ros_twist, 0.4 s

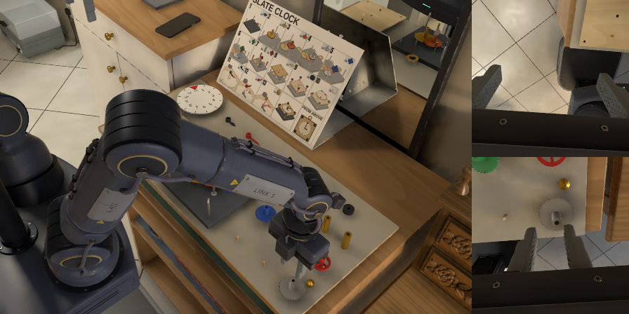R 366 -451 104, 0 0 -100, 1 -100 0, 30. L 364 340 338, 0 0 -100, 0 -100 0, 110. Base. Camera -46 -748 914, 46 53 -71, 76 -65 1

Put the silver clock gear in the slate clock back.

right_twist: {linear: {x: -0.002, y: -0.018, z: -0.036}, angular: {x: 0.02, y: 0.00, z: 0.00}}
right_gripper: {position: 0.030}
left_twist: {linear: {x: 0.000, y: 0.000, z: 0.000}, angular: {x: 0.00, y: 0.00, z: 0.00}}
left_gripper: {position: 0.110}
cmd_vel: {linear: {x: 0.000, y: 0.000}, angular: {z: 0.000}}
